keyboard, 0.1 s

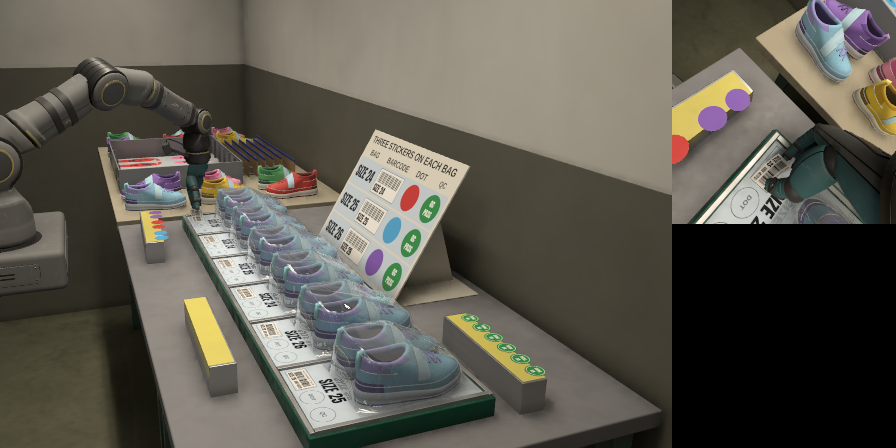R -345 476 1619, 19 80 -58, -25 61 76, 11, tips 12 23 105, 12 57 106, 5 36 62. Base. Camera 505, 0 30 95, 100 -1 0

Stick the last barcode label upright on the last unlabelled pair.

> f2 s1 i6 j2 x1
